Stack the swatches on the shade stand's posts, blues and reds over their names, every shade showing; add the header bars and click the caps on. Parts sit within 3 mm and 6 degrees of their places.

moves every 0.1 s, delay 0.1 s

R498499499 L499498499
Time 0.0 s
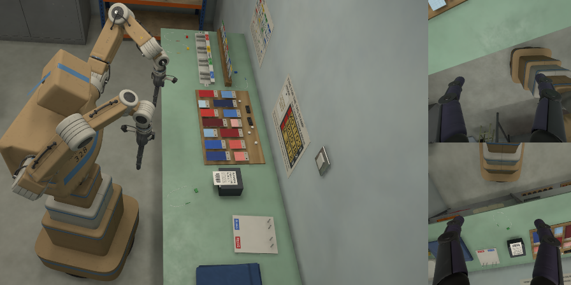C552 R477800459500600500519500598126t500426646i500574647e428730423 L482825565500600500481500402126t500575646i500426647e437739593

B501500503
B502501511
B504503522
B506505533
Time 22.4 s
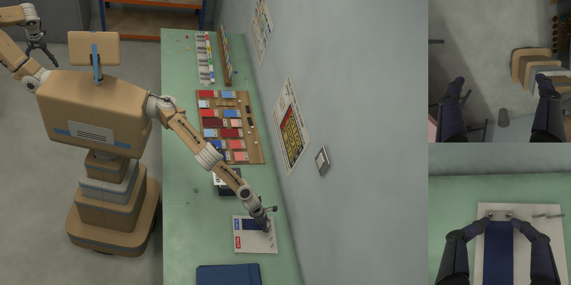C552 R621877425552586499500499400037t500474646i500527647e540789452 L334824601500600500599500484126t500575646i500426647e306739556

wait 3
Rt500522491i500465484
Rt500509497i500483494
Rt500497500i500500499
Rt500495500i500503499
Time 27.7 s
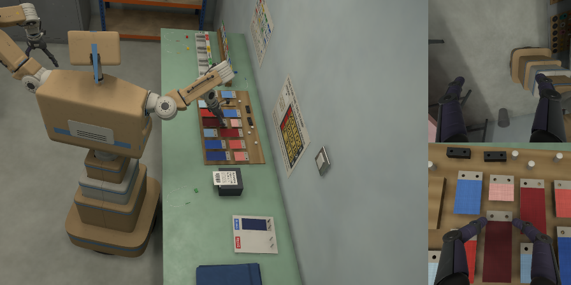C552 R572872575550586506512500401045t500469646i500531647e551765548 L334825602500600500599500484126t500575646i500426647e306739555

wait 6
R499503499
R498508499
R498507499
R499504500
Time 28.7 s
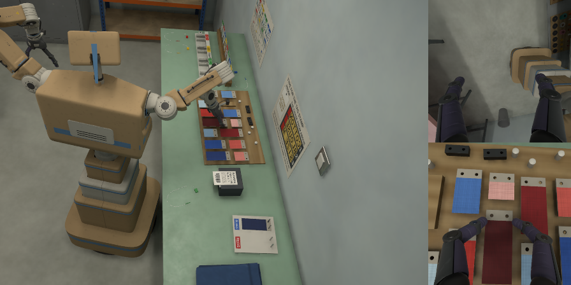C552 R571874575550586506512500401045t500469646i500531647e551766549 L334825602500600500599500484126t500575646i500426647e306739555

hold
R500500499
hold
Ri500499500
R500499499t500504500i500495500
R500498499
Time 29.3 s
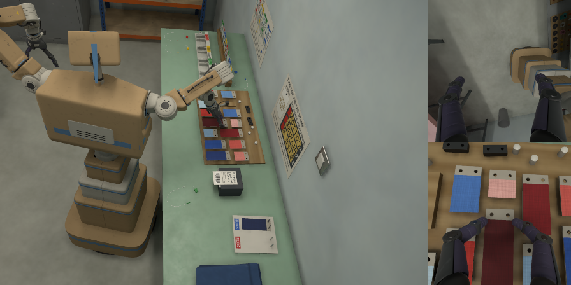C552 R571875576550586506512500401045t500469646i500531647e551767550 L334825602500600500599500484126t500575646i500426647e306739555

R500497499t500505500i500495500
Rt500505500i500494500
Rt500504500i500494500
Rt500505499i500491498
Rt500516494i500476491
Rt500525489i500463482
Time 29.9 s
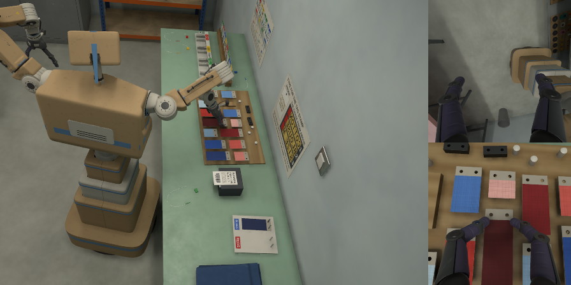C552 R571875575550586506512500401037t500473646i500527647e551767550 L334825602500600500599500484126t500575646i500426647e306739555

Rt500526489i500462482
R500494499
R500488499i500461481
R500481499
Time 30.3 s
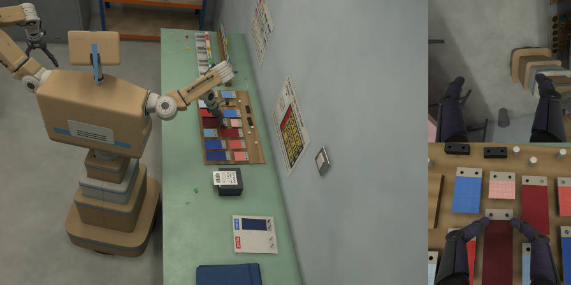C552 R571874576550586506512500401037t500474646i500527647e551766549 L334825602500600500599500484126t500575646i500426647e306739555

R500477499
R500478499
R500481499500501500500
R500489499
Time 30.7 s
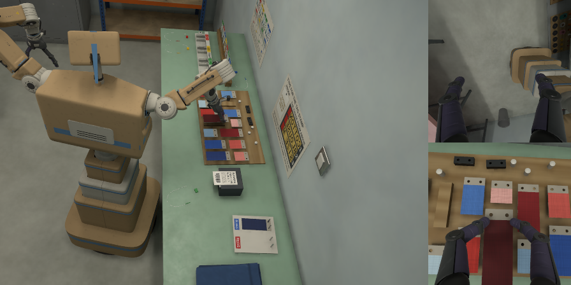C552 R571865576550586506512500401037t500474646i500527647e551760545 L334825602500600500599500484126t500575646i500426647e306739555

R500495499
hold
hold
B499500501
B491496500
